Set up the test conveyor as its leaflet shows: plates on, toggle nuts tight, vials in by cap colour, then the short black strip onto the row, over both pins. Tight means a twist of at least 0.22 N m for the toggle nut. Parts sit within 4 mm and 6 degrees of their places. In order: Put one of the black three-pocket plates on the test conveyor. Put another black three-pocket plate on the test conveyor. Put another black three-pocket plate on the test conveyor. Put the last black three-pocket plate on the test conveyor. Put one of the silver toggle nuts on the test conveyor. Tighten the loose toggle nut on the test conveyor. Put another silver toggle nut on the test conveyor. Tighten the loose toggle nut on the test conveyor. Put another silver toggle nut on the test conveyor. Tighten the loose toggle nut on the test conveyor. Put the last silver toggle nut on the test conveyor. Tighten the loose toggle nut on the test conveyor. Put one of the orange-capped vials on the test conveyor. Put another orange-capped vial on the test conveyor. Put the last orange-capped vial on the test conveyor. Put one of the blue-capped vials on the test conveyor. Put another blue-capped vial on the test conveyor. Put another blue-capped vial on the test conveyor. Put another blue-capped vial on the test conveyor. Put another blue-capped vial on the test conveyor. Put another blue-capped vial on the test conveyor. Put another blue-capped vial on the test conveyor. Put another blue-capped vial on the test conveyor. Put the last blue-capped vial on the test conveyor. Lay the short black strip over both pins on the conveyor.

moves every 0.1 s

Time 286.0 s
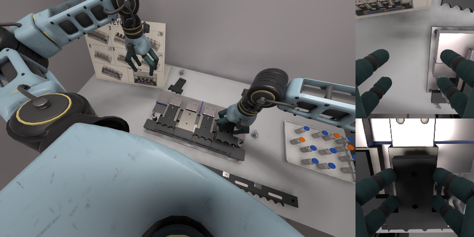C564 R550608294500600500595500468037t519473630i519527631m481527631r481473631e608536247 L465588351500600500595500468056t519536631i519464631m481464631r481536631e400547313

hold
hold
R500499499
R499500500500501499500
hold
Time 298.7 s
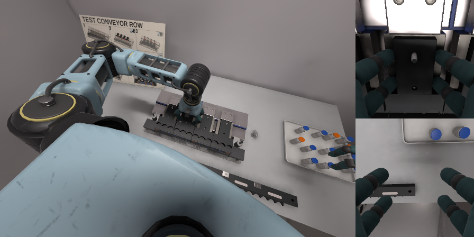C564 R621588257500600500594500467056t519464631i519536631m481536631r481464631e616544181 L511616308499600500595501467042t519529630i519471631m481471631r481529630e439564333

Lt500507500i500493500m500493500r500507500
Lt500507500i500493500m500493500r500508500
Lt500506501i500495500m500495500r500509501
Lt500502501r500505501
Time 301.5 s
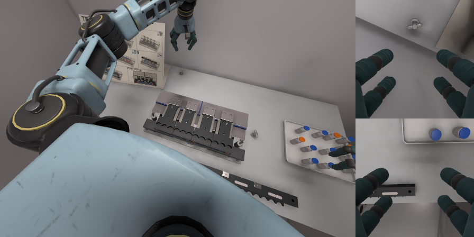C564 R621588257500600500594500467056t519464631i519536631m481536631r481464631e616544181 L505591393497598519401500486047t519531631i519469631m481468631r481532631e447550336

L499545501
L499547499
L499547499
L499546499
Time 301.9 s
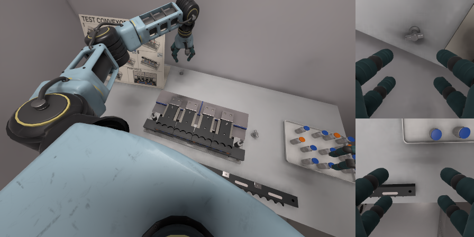C564 R621588257500600500594500466056t519464631i519536631m481536631r481464631e616544181 L505608393496598520401499485047t519531631i519469631m481468631r481532631e447557335

L500543499
L499539499
L499529499
L499516498
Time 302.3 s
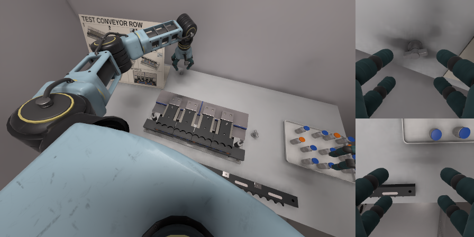C564 R621588257500600500594500467056t519464631i519536631m481536631r481464631e616544181 L505620393496598520401499485047t519531631i519469631m481468631r481532631e447562334

hold
L499501499
hold
hold
L499485499t500495500i500505500m500505500r500495500
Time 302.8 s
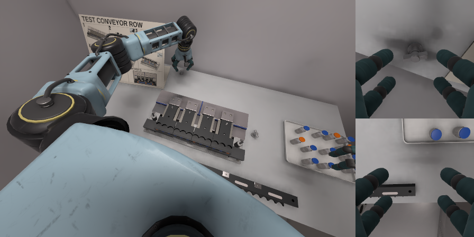C564 R621588257500600500594500466056t519464631i519536631m481536631r481464631e616544181 L505621393496598520401499485046t519531631i519469631m481469631r481531631e447563334

L499468499
L499447499t500495500i500505500m500505500r500495500
L499433499t500495500i500505500m500505500r500495500
L499424499t500495500i500505500m500505500r500495500
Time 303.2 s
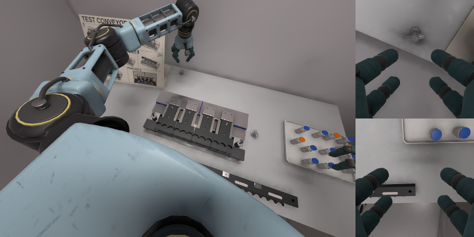C564 R621588257500600500594500467056t519464631i519536631m481536631r481464631e616544181 L505603393497598521401500485033t519524631i519475631m481475631r481525631e446557335

L499424499500503500500t500493498i500512497m500512497r500488497
L498438500500518500500t500499500i500502500m500502500r500498500
L497457501500536500500
L496476501499551500500m500497501r500503501
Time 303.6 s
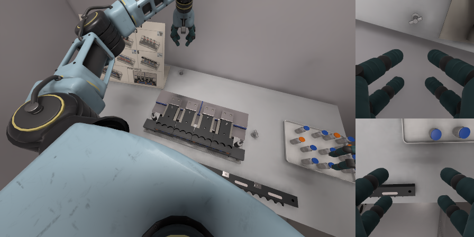C564 R621588257500600500594500467056t519464631i519536631m481536631r481464631e616544181 L505583394502598521401500511027t519522631i519479631m481479631r481521631e445549336

L496489502500556500500
L497500502500552500500
L497511502500543500500
L498524500500527500500
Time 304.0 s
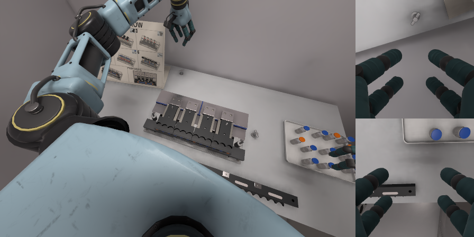C564 R621588257500600500594500466056t519464631i519536631m481536631r481464631e616544181 L505584394514598516424500565028t519522631i519478631m481478631r481522631e442549336

L499535499
L499542499
L499544499
L499545499
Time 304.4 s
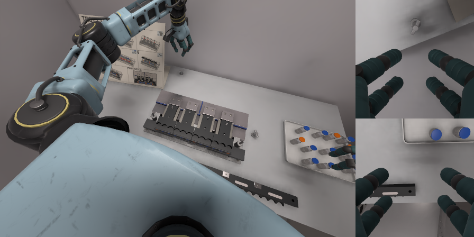C564 R621588257500600500594500467056t519464631i519536631m481536631r481464631e616544181 L505598394514598515428500569028t519522631i519478631m481478631r481522631e440554335

L499545499
L499544499
L499543499
L499539499
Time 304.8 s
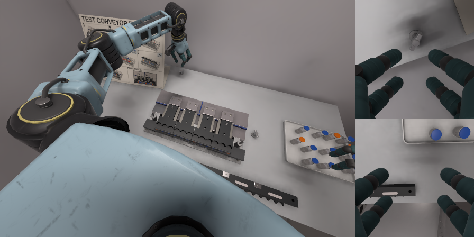C564 R621588257500600500594500467056t519464631i519536631m481536631r481464631e616544181 L505614394514598515428500569028t519522631i519478631m481478631r481522631e440560334

L499533499
L499521499
L499510499
hold
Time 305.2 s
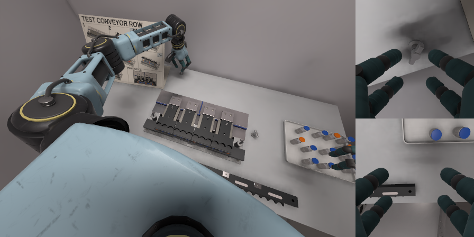C564 R621588257500600500594500467056t519464631i519536631m481536631r481464631e616544181 L505621394514598515428500569028t519522631i519478631m481478631r481522631e441563333

hold
hold
L504504504500502500500
L509509509
L511513510500503500500
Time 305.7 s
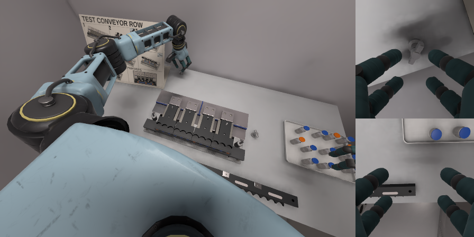C564 R621588257500600500594500466056t519464631i519536631m481536631r481464631e616544181 L506623396515598514429500570028t519522631i519478631m481478631r481522631e443564334

L509514508501502500500
L504513504
L501512501
hold
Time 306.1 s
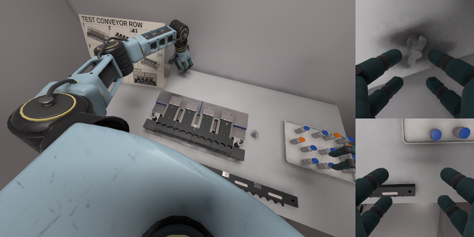C564 R621588257500600500594500467056t519464631i519536631m481536631r481464631e616544181 L508628398515598515430500572028t519522631i519478631m481478631r481522631e448565334

L499504499
hold
hold
Lt500495500i500505500m500505500r500495500
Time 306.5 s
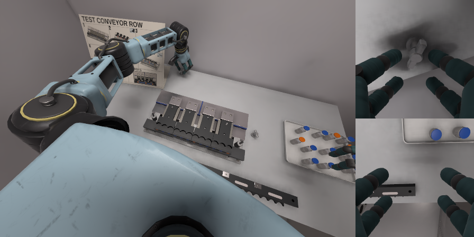C564 R621588257500600500594500467056t519464631i519536631m481536631r481464631e616544181 L508629398515598515430500572028t519522631i519478631m481478631r481522631e448566333

hold
Lt500495500i500505500m500505500r500495500
Lt500495500i500505500m500505500r500495500
Lt500495500i500505500m500505500r500495500
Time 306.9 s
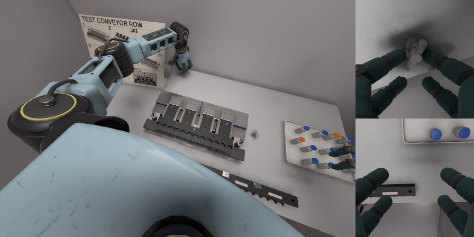C564 R621588257500600500594500467056t519464631i519536631m481536631r481464631e616544181 L508629398515598515430500572016t519516631i519484631m481484631r481516631e448566333

Lt500495500i500505500m500505500r500495500
Lt500495500i500505500m500505500r500495500
Lt500500499i500501500m500505500r500495500
Lt500501499i500500499m500505500r500495500
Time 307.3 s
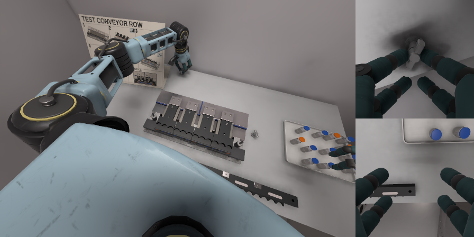C564 R621588257500600500594500467056t519464631i519536631m481536631r481464631e616544181 L508629398515598515430500572011t519513632i519486632m481490631r481510631e448566334

Lm500505500r500495500
Lm500505500r500495500
Lt500495498i500509497m500505497r500495497
Lt500492498i500513496m500509495r500491495
Lt500494498i500510497m500507496r500493496
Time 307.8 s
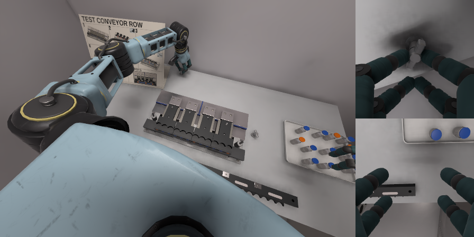C564 R621588257500600500594500467056t519464631i519536631m481536631r481464631e616544181 L508629398515598515430500572009t519513631i519488631m481494630r481506630e448566333

hold
Lt500494498
Li500510496m500507496r500493496
Lm500508496
Li500511496r500492496
Lt500493497
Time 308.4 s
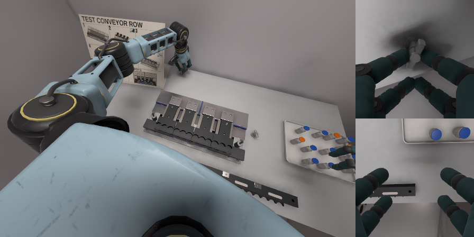C564 R621588257500600500594500467056t519464631i519536631m481536631r481464631e616544181 L508629398515598515430500572009t519513631i519488631m481494630r481506630e448566333

L499497499i500512495m500509496r500491496
L499484499
L499468499i500513495
L499447499t500493497m500510495r500490495
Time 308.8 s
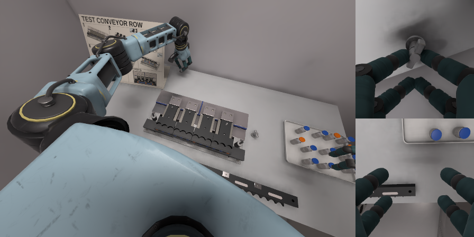C564 R621588257500600500594500467056t519464631i519536631m481536631r481464631e616544181 L508622398515598515430500572009t519513630i519488631m481494630r481506630e447564334

L499432499t500492497i500514494m500511495r500489495
L500423499t500490497i500516493m500513494r500487494
L500423496499501500500t500489496i500518492m500515493r500485493
L505438479499506500500t500488495i500519490m500516491r500484491e495475502
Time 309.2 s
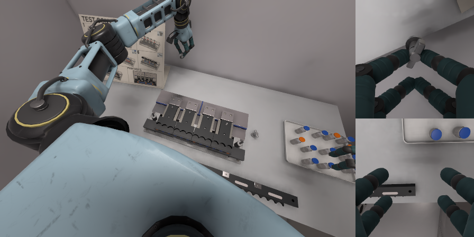C564 R621588257500600500594500466056t519464631i519536631m481536631r481464631e616544181 L509597397515598515431500572008t519512631i519488631m481495630r481506630e446555335

L511458459499513500500
L516482440500519500500
L519498429499522500500i500519491
L521507424499523500500
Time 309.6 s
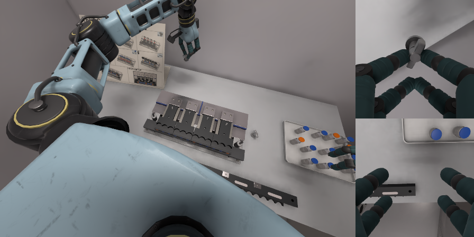C564 R621588257500600500594500466056t519464631i519536631m481536631r481464631e616544181 L515591377518598512448499585008t519512630i519488631m481495630r481505630e439553335

L522510423499524500500
L522511422498524500500
L522511422498524500500
L522511421498524500500
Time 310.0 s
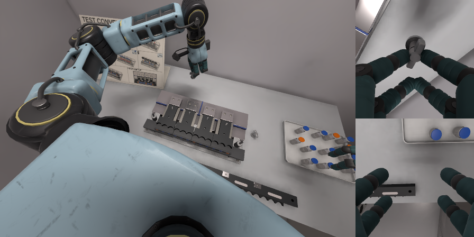C564 R621588257500600500594500466056t519464631i519536631m481536631r481464631e616544181 L523595351520598507473499596008t519512630i519488631m481495630r481505630e437556334

L522511422499524500500
L522511422499525500500
L522511422499525500500
L521510423499524500500e532506502
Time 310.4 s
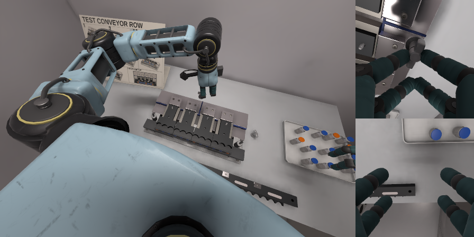C564 R621588257500600500594500467056t519464631i519536631m481536631r481464631e616544181 L531599324521598501502499600008t519512630i519488631m481495630r481505630e443559335

L520510428499522500500
L515512443499517500500
L510513461499512500500
L504510479499507500500
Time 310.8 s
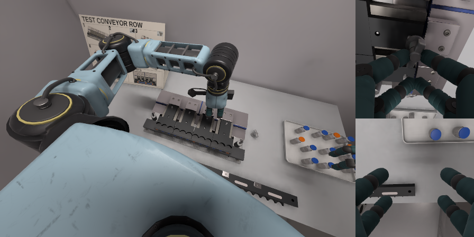C564 R621588257500600500594500466056t519464631i519536631m481536631r481464631e616544181 L536603306520598497521499598008t519512630i519488631m481495630r481505630e454561335

L501505491
hold
hold
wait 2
L498502499
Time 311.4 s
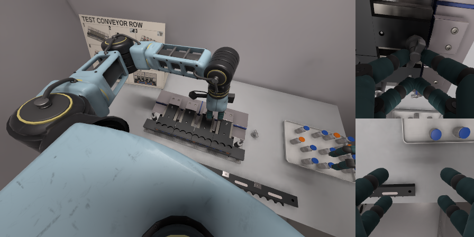C564 R621588257500600500594500467056t519464631i519536631m481536631r481464631e616544181 L536603305520598496523500597008t519512630i519488631m481495630r481505630e455562335

L498504499
L498505500
L499505500
L499506500
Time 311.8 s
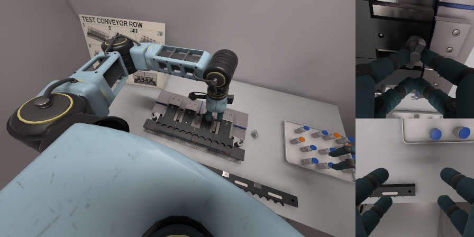C564 R621588257500600500594500467056t519464631i519536631m481536631r481464631e616544181 L536605305520598495523500597008t519512630i519488631m481495630r481505630e455563335

L499506500
L499506500
L498505500
L498503499
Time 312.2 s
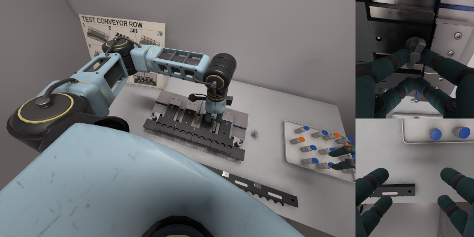C564 R621588257500600500594500467056t519464631i519536631m481536631r481464631e616544181 L536607305520598496523500597008t519512630i519488631m481495630r481505630e454564334

hold
hold
L497501496500525500500t500482490i500529483m500525483r500475483
L495501493500549500500t500474485i500538473m500534473r500466473
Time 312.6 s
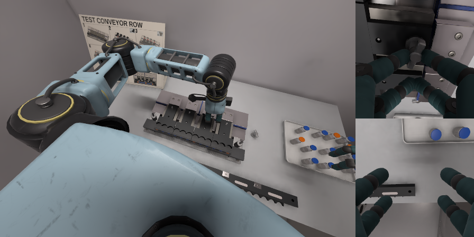C564 R621588257500600500594500467056t519464631i519536631m481536631r481464631e616544181 L536608304520598494529500596007t519512630i519489631m481495630r481505630e454564334

L493500492500567500500t500474485i500538472m500535472r500465472
L492500493499568500500
L493500496499549500500
L495500498500526500500t500480490i500531481m500528481r500473481
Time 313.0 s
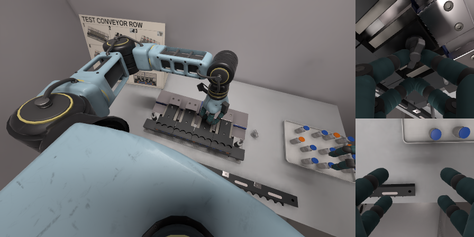C564 R621588257500600500594500466056t519464631i519536631m481536631r481464631e616544181 L534608302510598482586500551006t519512630i519489631m481495630r481505629e456563335

Lt500493497i500511495m500510495r500490495
Lt500501500i500499500m500499500r500501500
Lt500503500i500497500m500497500r500503500
Lt500505500i500496500m500495500r500505500
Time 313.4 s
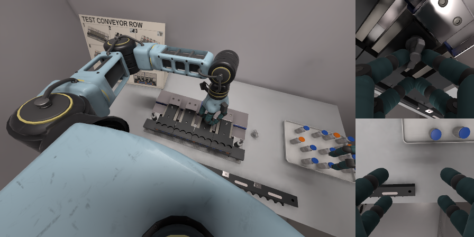C564 R621588257500600500594500466056t519464631i519536631m481536631r481464631e616544181 L534608302509598482590500544011t519514630i519487631m481493630r481507630e456563335

Lt500517501i500484500m500481501r500519501
Li500484500m500481501r500519501
Lt500508501i500489500m500485501r500515501
Lt500501500m500492500r500508500
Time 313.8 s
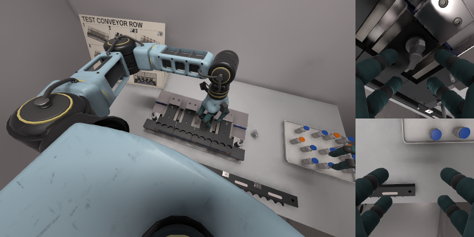C564 R621588257500600500594500467056t519464631i519536631m481536631r481464631e616544181 L534608302509598482590500544041t519529631i519472631m481475631r481525631e456563334

hold
hold
L495499498
L491498496
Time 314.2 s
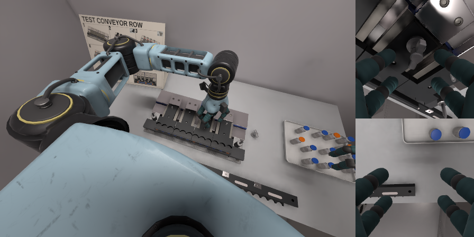C564 R621588257500600500594500466056t519464631i519536631m481536631r481464631e616544181 L533608301509598482590500544041t519528631i519471631m481472631r481528631e456563334

L491498496
L494498496499500500500
L498498492496500498500
L499498485492500496500
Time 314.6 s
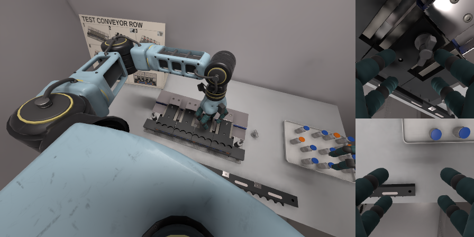C564 R621588257500600500594500466056t519464631i519536631m481536631r481464631e616544181 L532607299510597479590500544041t519528631i519471631m481472631r481528631e454563335

L493498482489500495500
L485498483488500494500
L477499491489500495500
L474499500490500495500
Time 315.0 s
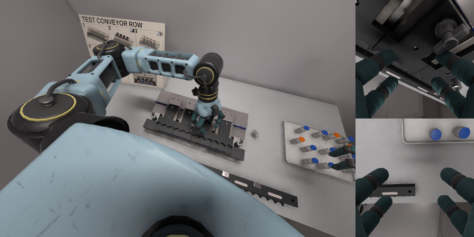C564 R621588257500600500594500467056t519464631i519536631m481536631r481464631e616544181 L527607294517593467590500544043t519531631i519471631m481472631r481528631e446566334

L476499510492500497500
L481500518t500497500
L492500524
L502501525t500498500
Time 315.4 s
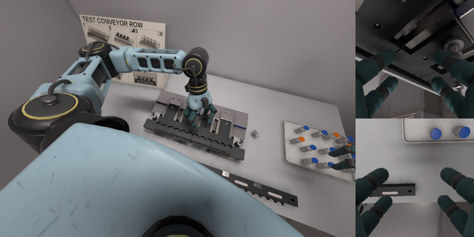C564 R621588257500600500594500466056t519464631i519536631m481536631r481464631e616544182 L522606300519590462590500544040t518527631i519471631m481472631r481528631e437566333

L513501520
L520501512t500501500
L523500501
L522500491t500504500
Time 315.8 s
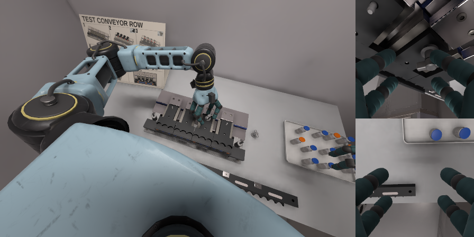C564 R621588257500600500594500467056t519464631i519536631m481536631r481464631e616544181 L529607304518590461590501544037t519524631i519471631m481472631r481528631e442566333

L516499481t500505500
L508499475t500505500
L496499474t500504500
L485500478
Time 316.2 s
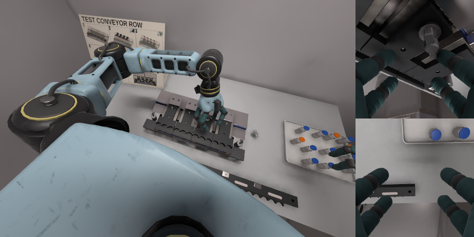C564 R621588257500600500594500467056t519464631i519536631m481536631r481464631e616544181 L531607296518591462590500544045t519532631i519471631m481472631r481528631e447567333

L477500487t500499501
L474500497
L476500509t500495500
L481500517t500494500
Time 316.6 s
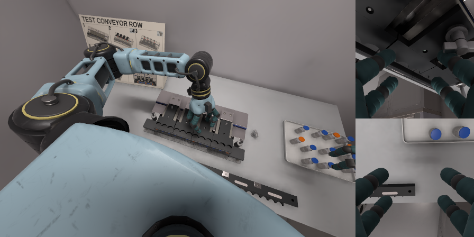C564 R621588257500600500594500466056t519464631i519536631m481536631r481464631e616544181 L523607296519591462590500544044t518531632i519471631m481472631r481528631e440567333

L491501523t500494499
L501501526
L512501521
L520500514
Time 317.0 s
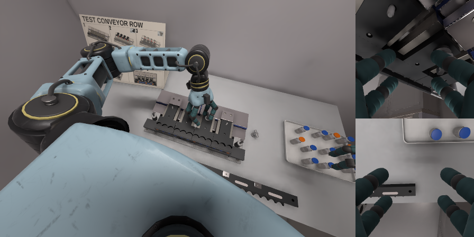C564 R621588257500600500594500466056t519464631i519536631m481536631r481464631e616544181 L525607303518590461590500544037t518525630i519471631m481472631r481528631e438566332

L523500502t500503501
L523500491
L516499481t500505501
L508499475t500505501
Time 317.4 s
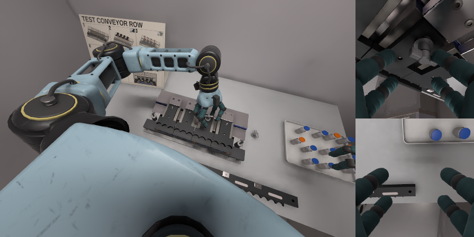C564 R621588257500600500594500467056t519464631i519536631m481536631r481464631e616544181 L532607301518591462590501544040t519528631i519471631m481472631r481528631e446567333

L496499474t500504500
L486500478
L478500486
L474500496t500497500
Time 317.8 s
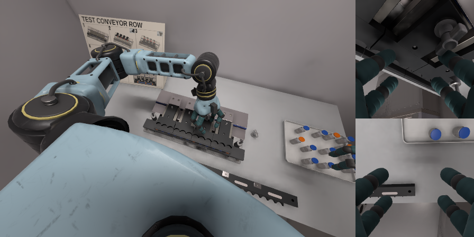C564 R621588257500600500594500467056t519464631i519536631m481536631r481464631e616544181 L527607294519591462590500544046t519533631i519471631m481472631r481528631e444567333

L476500507t500496500
L481500516500500500500t500495500e479493498
L490500523t500494499e488494499
L500501526e498495501
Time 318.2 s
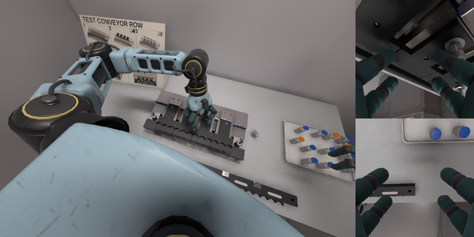C564 R621588257500600500594500466056t519464631i519536631m481536631r481464631e616544182 L522607300519591462590500544039t518527631i519471631m481472631r481528631e437566333

L511501522
L519500515
L523500503t501502501
L523500492502500501500t501504501
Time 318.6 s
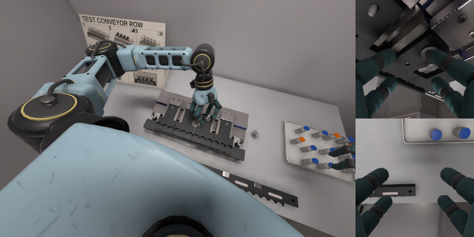C564 R621588257500600500594500467056t519464631i519536631m481536631r481464631e616544181 L528607304518591462590500544036t519523630i519471631m481472631r481528631e442566333

L517501481510500504500t500506501
L511502476519498509500t500506501
L510504487527488515500t499504501
L512506503530478518500
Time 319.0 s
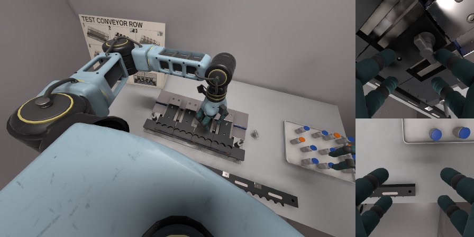C564 R621588257500600500594500467056t519464631i519536631m481536631r481464631e616544181 L533609299508598484586502551043t519531632i519471631m481472631r481528631e455563334

L510504510523479513500t499500500
Lt500499499
L500500503t500498499
hold
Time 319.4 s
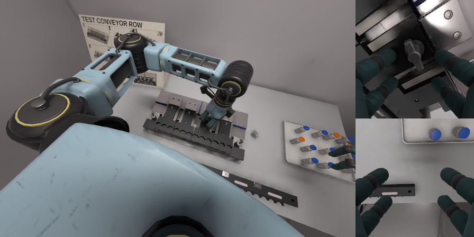C564 R621588257500600500594500467056t519464631i519536631m481536631r481464631e616544181 L535610302500600499578500563042t518529631i519471631m481472631r481528631e465560334

L498500500501500500500t500499500
Lt500495500i500506500m500506500r500494500
Lt500489500i500512500m500512500r500488500
Lt500494500i500506500m500506500r500494500
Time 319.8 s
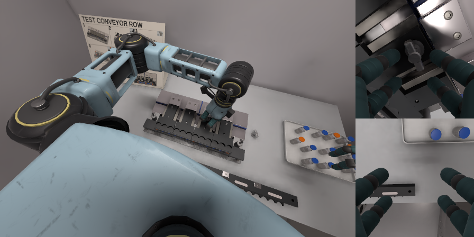C564 R621588257500600500594500466056t519464631i519536631m481536631r481464631e616544181 L535610302500600500578500563027t518522631i519478631m481479631r481521631e465560334

Lt500495499i500508498m500508498r500492498
Lt500496500i500504500m500504500r500496500
L499499499t500496499i500507498m500508498r500493498
Lt500490497i500516495m500516495r500485495
